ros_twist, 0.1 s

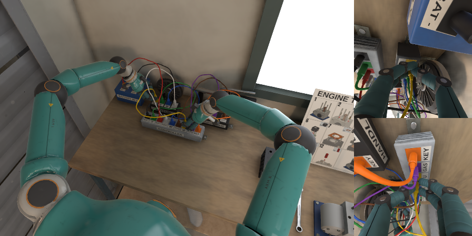R 588 40 882, 10 52 -85, -99 6 -8, 4, tips 0 -3 142, 12 20 147, -12 16 148. L 681 245 877, 25 -46 -85, 95 26 14, 0, tips 0 4 142, 12 1 143, -12 -15 147. Base. Camera 5 -138 1685, 57 22 -79, 34 -94 -2

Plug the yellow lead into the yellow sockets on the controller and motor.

right_twist: {linear: {x: 0.003, y: 0.000, z: -0.034}, angular: {x: 0.00, y: 0.00, z: 0.00}}
right_gripper: {position: 0.000}
right_thumb: {thumb_x: 0.000, thumb_y: 0.000, thumb_z: 0.000}
right_index: {index_x: 0.000, index_y: 0.000, index_z: 0.000}
right_middle: {middle_x: 0.000, middle_y: 0.000, middle_z: 0.000}
left_twist: {linear: {x: 0.000, y: 0.000, z: 0.000}, angular: {x: 0.00, y: 0.00, z: 0.00}}
left_gripper: {position: 0.000}
left_thumb: {thumb_x: 0.000, thumb_y: 0.000, thumb_z: 0.000}
left_index: {index_x: 0.000, index_y: 0.000, index_z: 0.000}
left_middle: {middle_x: 0.000, middle_y: 0.000, middle_z: 0.000}
cmd_vel: {linear: {x: 0.000, y: 0.000}, angular: {z: 0.00}}
